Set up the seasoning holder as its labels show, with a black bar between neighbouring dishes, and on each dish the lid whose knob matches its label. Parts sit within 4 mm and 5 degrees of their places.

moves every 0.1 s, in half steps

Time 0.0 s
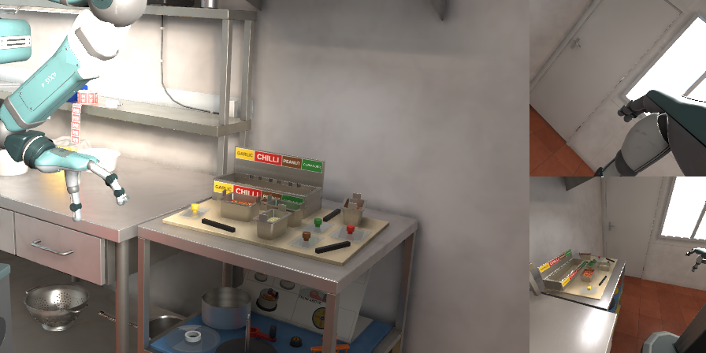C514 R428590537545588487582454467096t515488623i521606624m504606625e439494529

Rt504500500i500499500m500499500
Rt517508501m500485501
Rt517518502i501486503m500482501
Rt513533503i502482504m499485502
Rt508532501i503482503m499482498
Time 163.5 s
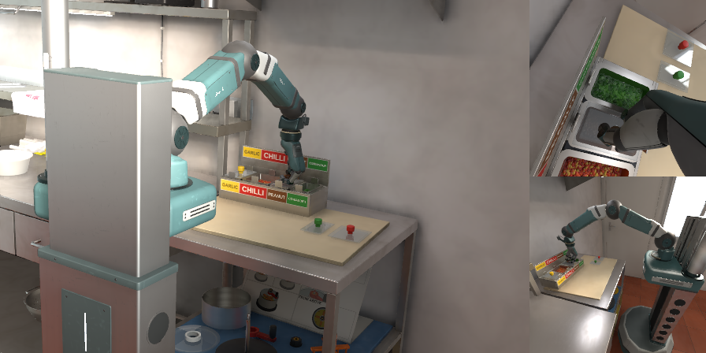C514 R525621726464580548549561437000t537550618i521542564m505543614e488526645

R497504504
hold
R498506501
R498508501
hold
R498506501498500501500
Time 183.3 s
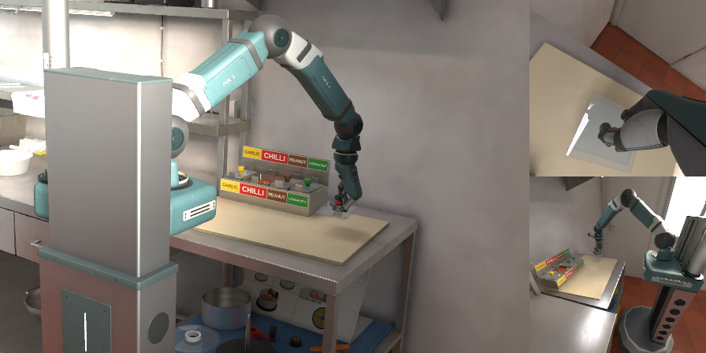C514 R556622671457580542558560445000t536552617i521542564m504544615e504509618

R432450563500502500500
R430458564500502500500
R429466566500502500500
R426480568500502500500
R422490570500502500500
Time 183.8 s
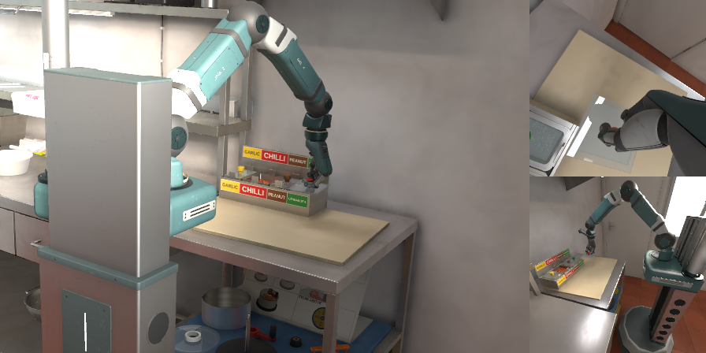C514 R537612688458580543557560444000t536551617i521542564m504544615e491503624

R422496570500502500500
R423498572500504500500
R422498573
R422498573500504500500
R423498572502504499500
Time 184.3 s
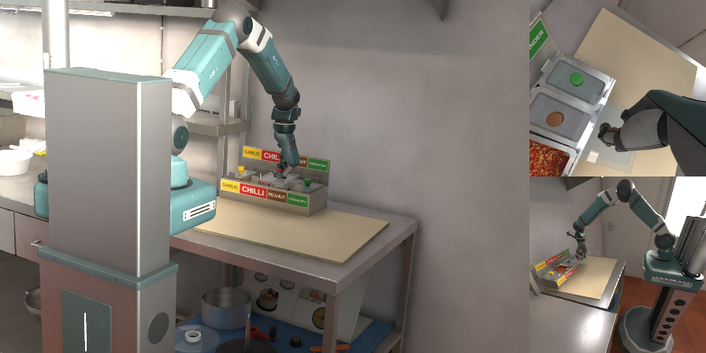C514 R518611706459580544555560442000t536551617i521542564m504544615e482505633

R426498568502504499500
R437496560
R448496547500502500500
R466498533500502500500
R480498518500502500500
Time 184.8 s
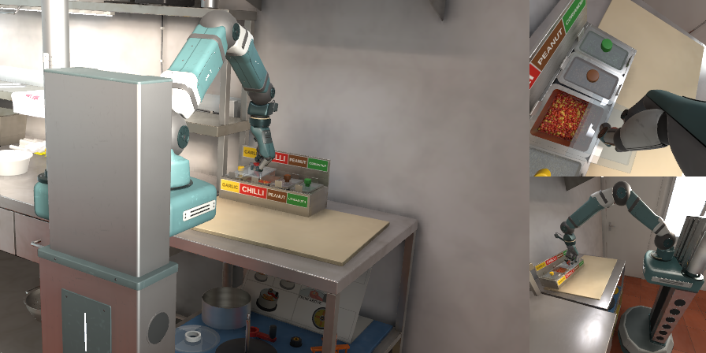C514 R501611722460580546553561441000t536551617i521542564m504544615e475509640

R492500507
hold
hold
R500498500
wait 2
R512498518
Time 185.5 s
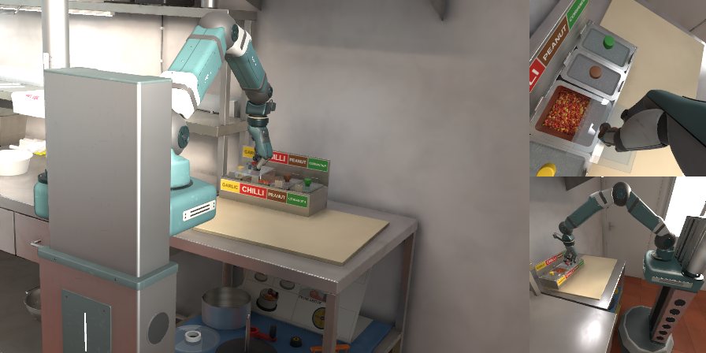C514 R499611723461580546553561441000t536551617i521542564m504544615e474509641

R523498538
R529500548
R528500546
R524500539502500499500
R519502531
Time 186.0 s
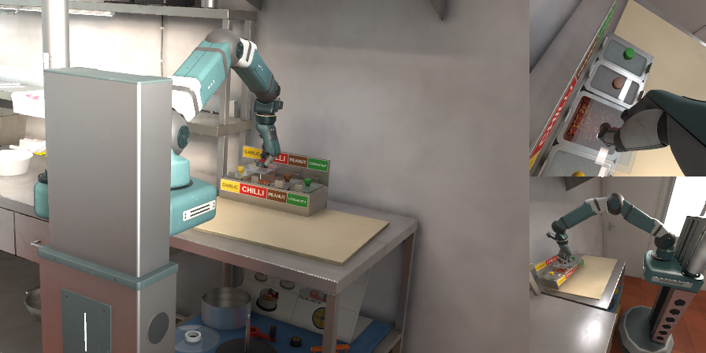C514 R505611734461580546553561441000t536551617i521542564m504544615e478521647

R513506520
R506512511
R502514504
R500516500
R500518500
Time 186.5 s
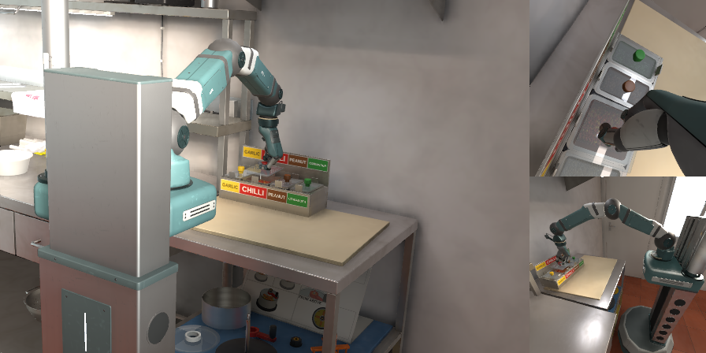C514 R507613737461579546553561441000t536551617i521542564m504544615e479526649

R500518500
R500514500
R501514497
R501514497
R500512500
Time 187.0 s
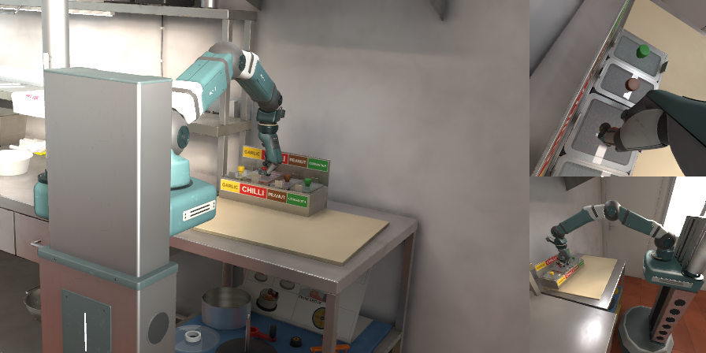C514 R507618737461579547553561441000t536551617i521542564m504544615e479527650

R499508498
R499508498
R500506500
R500506500
R500504500
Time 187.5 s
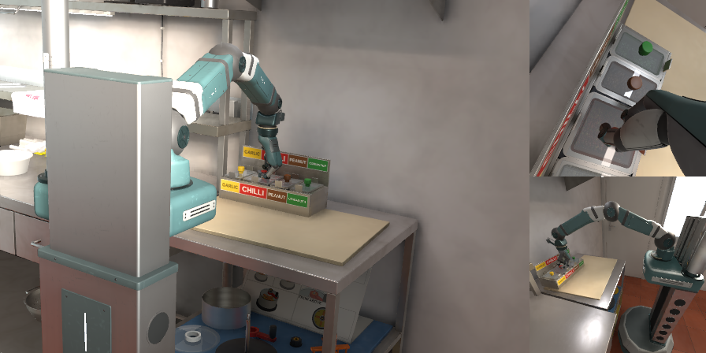C514 R507620737461579547553561441000t536551617i521542564m504543614e479528650

hold
hold
Rt504491503m501500500
hold
Rt503494502
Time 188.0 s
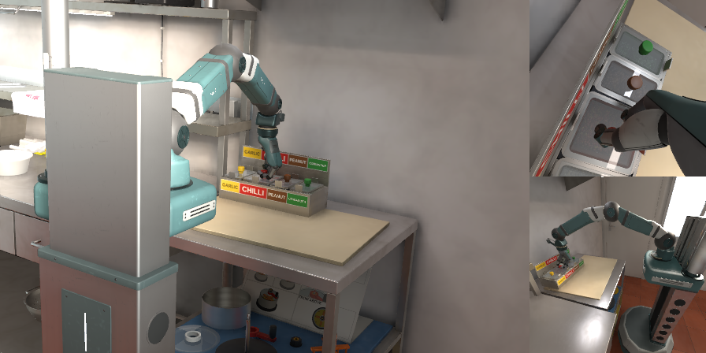C514 R507621737461579546553561441000t541545619i521542564m505543614e479529650

Rt502496501
Rt501497500
Rt500498500
Rt501502499
Rt502504499
Rt502505498
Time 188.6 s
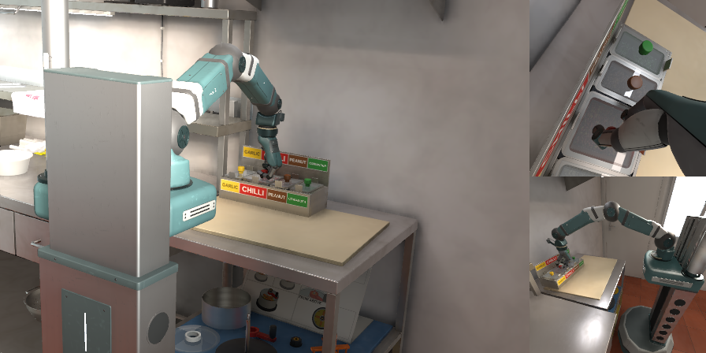C514 R507621737461579547553561441000t542544619i521542564m505543614e479528650

Rt502503499
Rt502501499
Rt502501499
Rt505500500
hold
R499496498
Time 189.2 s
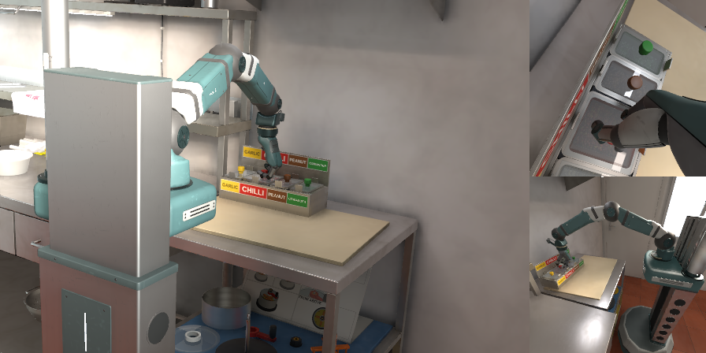C514 R507621737461579547553561441000t548546618i521542564m505543614e479528650

R499490498
R499484498
R498478496
R498472496
R496460493t500501499
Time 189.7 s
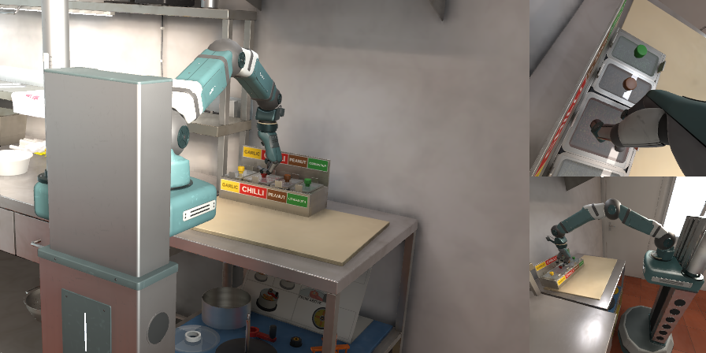C514 R506616736461579547553561441000t549547618i521542564m505543614e479525649

R494452489t499503499
R491442484t499503499
R490434478500498500500t499503499
R488428475502498499500
R487428473
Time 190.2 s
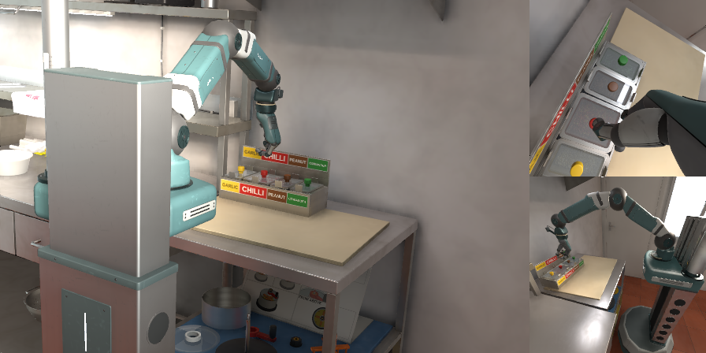C514 R504602733461579547553561442000t548550617i521542564m505543614e476513643

R488434475t500502499
R490444478
R494460485
R495476491500500500500
R498490496t499501499
